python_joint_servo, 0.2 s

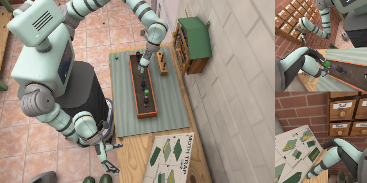R joints 33 16 24 144 52 -164 147, 430 -413 1044, 75 -2 -66, -4 -100 -2, 81, tips 13 -10 103, 18 89 104, 3 90 105. L joints 126 43 -110 77 -37 76 79, 500 6 1072, 2 -1 -100, 41 91 0, 27, tips 13 -19 104, 20 -59 105, 5 -59 105. Torso joints 216. Base. Camera 531 -505 1857, -6 44 -90, 99 10 -2
right.servo_j([0.578, 0.284, 0.417, 2.521, 0.903, -2.866, 2.572])
right.gripper.move(0.081)
right.move_thumb(0.013, -0.010, 0.103)
right.move_index(0.018, 0.089, 0.104)
right.move_middle(0.003, 0.090, 0.105)
left.servo_j([2.207, 0.748, -1.919, 1.338, -0.642, 1.319, 1.372])
left.gripper.move(0.027)
left.move_thumb(0.013, -0.019, 0.104)
left.move_index(0.020, -0.059, 0.105)
left.move_middle(0.005, -0.059, 0.105)
torso.move(0.216)
base.move(0.000, 0.000, 0.000)

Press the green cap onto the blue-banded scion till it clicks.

right.servo_j([0.578, 0.284, 0.418, 2.522, 0.904, -2.866, 2.572])
left.servo_j([2.196, 0.743, -1.927, 1.318, -0.649, 1.345, 1.361])
